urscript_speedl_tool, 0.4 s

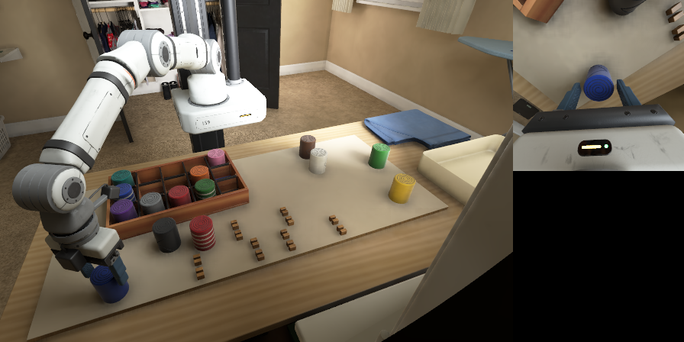R -313 482 318, 0 100 0, 97 0 -23, 68. Base. Camera 559, -1 59 80, 100 2 0

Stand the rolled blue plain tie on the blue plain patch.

speedl(in_tool([-0.001, 0.000, 0.005, 0.00, 0.00, 0.00]), a=5)
rq_move(149)
set_base([0.000, 0.000, 0.000])
